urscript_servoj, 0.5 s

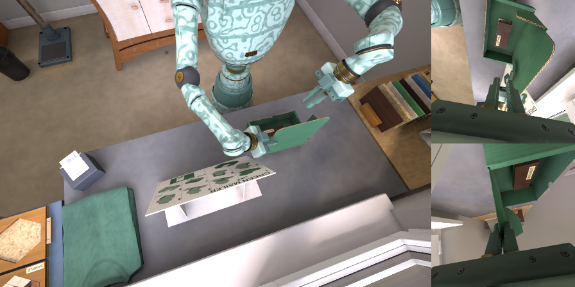R joints 57 20 -46 54 127 -85 -55, 577 -68 171, 1 85 -52, -100 0 -1, 7. L joints 86 25 -71 83 125 -101 -2, 523 43 316, 0 -42 -91, 100 -1 0, 14. Torso joints 392. Base. Camera 788 -371 872, -35 11 -93, 29 96 0
servoj([0.9954, 0.3459, -0.8099, 0.9461, 2.2223, -1.4834, -0.9629]) # right
rq_move(240) # right
servoj([1.5041, 0.4282, -1.2364, 1.4524, 2.1781, -1.7589, -0.0366]) # left
rq_move(223) # left
set_torso([0.392])
set_base([0.000, 0.000, 0.0000])

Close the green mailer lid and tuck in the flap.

servoj([0.9946, 0.3461, -0.8117, 0.9492, 2.2177, -1.4783, -0.9583]) # right
rq_move(254) # right
servoj([1.4932, 0.2076, -1.1387, 0.8746, 2.1669, -1.7601, -0.4154]) # left
set_base([0.000, 0.000, -0.0001])
